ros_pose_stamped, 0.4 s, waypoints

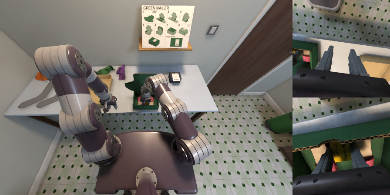R 483 7 804, 0 0 -100, -1 100 0, 44. L 346 251 995, 1 -1 -100, 1 100 -1, 40. Base. Head 0 57. Camera 13 2 1645, 54 0 -84, 0 -100 0
right_pose: {position: {x: 0.4835, y: 0.0066, z: 0.8040}, orientation: {x: -0.005, y: 1.000, z: -0.002, w: 0.001}}
right_gripper: {position: 0.0440}
left_pose: {position: {x: 0.3460, y: 0.2511, z: 0.9947}, orientation: {x: 0.007, y: 1.000, z: -0.003, w: 0.006}}
left_gripper: {position: 0.0403}
base: {forward: 0.0000, left: 0.0000, turn_left: 0.000}
head: {pan: 0.001, tilt: 0.996}

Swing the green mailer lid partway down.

right_pose: {position: {x: 0.4788, y: -0.0014, z: 0.8998}, orientation: {x: -0.006, y: 1.000, z: -0.002, w: 0.000}}
right_gripper: {position: 0.0560}
left_pose: {position: {x: 0.3935, y: 0.1998, z: 1.0328}, orientation: {x: 0.210, y: 0.976, z: 0.029, w: 0.056}}
head: {pan: 0.004, tilt: 0.996}
